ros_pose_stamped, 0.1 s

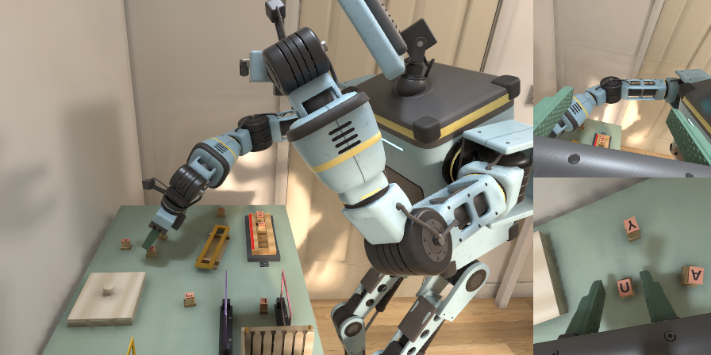R 714 -164 55, 49 -20 -85, -40 -91 -2, 42. L 464 59 530, -25 -94 -22, -97 25 2, 110. Base. Camera 737 743 651, -32 -85 -42, -94 34 4
right_pose: {position: {x: 0.7137, y: -0.1640, z: 0.0549}, orientation: {x: 0.940, y: -0.200, z: 0.272, w: 0.049}}
right_gripper: {position: 0.0420}
left_pose: {position: {x: 0.4638, y: 0.0586, z: 0.5302}, orientation: {x: 0.483, y: -0.614, z: 0.376, w: 0.499}}
left_gripper: {position: 0.1100}
base: {forward: 0.0000, left: 0.0000, turn_left: 0.000}

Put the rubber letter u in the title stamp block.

right_pose: {position: {x: 0.7127, y: -0.1636, z: 0.0459}, orientation: {x: 0.940, y: -0.200, z: 0.272, w: 0.049}}
left_pose: {position: {x: 0.4639, y: 0.0586, z: 0.5300}, orientation: {x: 0.483, y: -0.613, z: 0.376, w: 0.499}}
